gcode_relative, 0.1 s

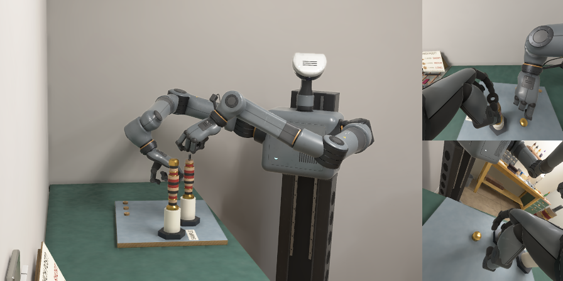R 468 -371 121, -1 0 -100, -28 96 0, 24, tips 18 19 108, 26 75 109, 6 44 75, -13 40 66. L 520 -257 267, -28 -39 -88, -89 45 8, 11, tips 17 -26 108, 26 -64 109, 6 -44 66, -13 -42 59. Camera 2174 550 648, -90 -40 -18, -41 91 4

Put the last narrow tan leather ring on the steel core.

T1 G91 G1 X-0.7 Y-0.3 Z-1.2 A0.0 B0.0 C0.0 S24.4
T2 G91 G1 X0.0 Y0.0 Z0.0 A0.0 B0.0 C0.0 S7.5
